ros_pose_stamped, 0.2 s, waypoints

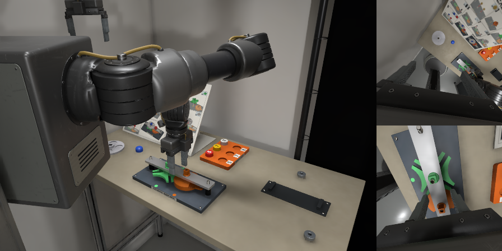R 393 -273 71, 0 0 -100, 88 -47 0, 54. L 539 51 470, 0 0 -100, 0 -100 0, 110. Base. Camera -363 -446 586, 89 16 -42, 17 -99 -2
right_pose: {position: {x: 0.3933, y: -0.2725, z: 0.0713}, orientation: {x: 0.857, y: 0.516, z: 0.000, w: 0.000}}
right_gripper: {position: 0.0536}
left_pose: {position: {x: 0.5392, y: 0.0507, z: 0.4698}, orientation: {x: -1.000, y: 0.000, z: 0.000, w: 0.000}}
left_gripper: {position: 0.1100}
base: {forward: 0.0000, left: 0.0000, turn_left: 0.000}

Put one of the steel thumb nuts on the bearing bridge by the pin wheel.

right_pose: {position: {x: 0.4009, y: -0.3044, z: 0.1007}, orientation: {x: 0.855, y: 0.519, z: 0.002, w: 0.001}}
left_pose: {position: {x: 0.5387, y: 0.0505, z: 0.4702}, orientation: {x: -1.000, y: 0.000, z: 0.000, w: 0.000}}
